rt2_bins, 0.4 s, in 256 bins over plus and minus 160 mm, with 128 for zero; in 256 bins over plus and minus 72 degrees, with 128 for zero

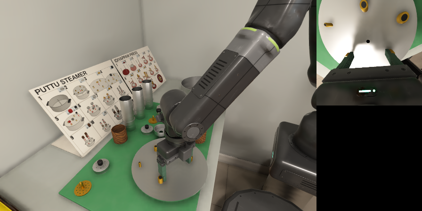R 418 314 43, -1 0 -100, -29 -96 0, 96. Base. Camera 254 604 468, 53 -68 -50, -80 -59 -4

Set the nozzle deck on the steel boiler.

0 131 112 190 128 128 122 0 128 128 128
